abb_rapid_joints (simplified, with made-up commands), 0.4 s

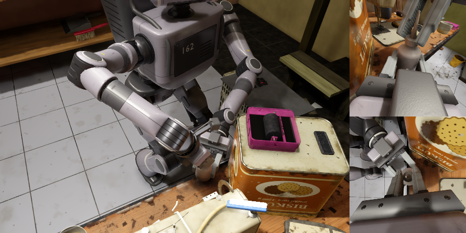R joints -46 131 34 81 -26 68 -80, 499 -306 861, 6 54 -84, 99 -11 0, 24. L joints 65 -17 -83 57 -164 10 -133, 498 -306 801, 42 -89 -15, -90 -43 0, 47. Torso joints 185. Camera 816 -703 1530, -53 47 -71, 67 75 -1
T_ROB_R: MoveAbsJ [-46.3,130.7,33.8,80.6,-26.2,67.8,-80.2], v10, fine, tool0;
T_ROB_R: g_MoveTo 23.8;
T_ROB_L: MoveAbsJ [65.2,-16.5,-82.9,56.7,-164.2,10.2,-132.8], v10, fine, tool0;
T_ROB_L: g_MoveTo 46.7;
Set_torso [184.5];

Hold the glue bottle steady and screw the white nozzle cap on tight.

T_ROB_R: MoveAbsJ [-30.3,131.6,17.9,99.0,-32.5,42.2,-43.5], v200, fine, tool0;
T_ROB_R: g_MoveTo 16.9;
T_ROB_L: MoveAbsJ [65.7,-16.6,-83.4,56.4,-163.4,10.1,-132.6], v10, fine, tool0;
T_ROB_L: g_MoveTo 39.0;
